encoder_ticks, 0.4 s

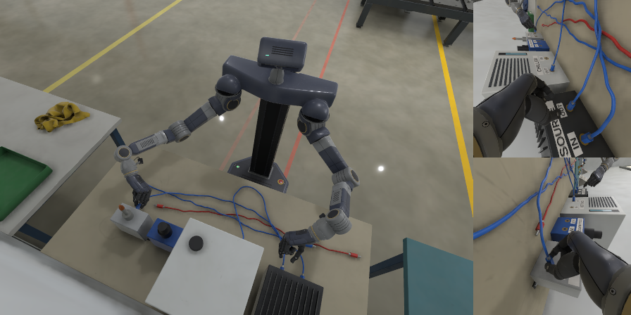R joints 41 68 -27 37 79 -84 -131, 680 -386 56, 71 5 -70, -6 100 0, 3, tips 15 34 124, 15 60 126, 7 45 63, -10 43 56, -22 42 51. L joints 49 72 -55 66 93 -69 -100, 661 279 118, 70 0 -72, 0 100 0, 16, tips 15 -25 124, 15 -69 126, 6 -43 74, -10 -40 66, -21 -39 60. Torso joints 464. Base. Camera 945 148 1058, -55 -19 -81, -37 93 4
2514,2821,1740,2471,2950,1093,554,3,15,34,124,15,60,126,7,45,63,-10,43,56,-22,42,51,2606,2862,1419,2804,3104,1263,911,16,15,-25,124,15,-69,126,6,-43,74,-10,-40,66,-21,-39,60,464,0,0,2048

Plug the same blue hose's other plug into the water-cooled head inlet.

2500,2840,1743,2434,2951,1099,540,0,14,49,119,18,44,121,7,45,63,-11,43,56,-21,42,51,2605,2862,1419,2802,3104,1263,910,16,15,-26,124,15,-69,125,6,-43,74,-10,-40,66,-21,-39,60,464,0,0,2048
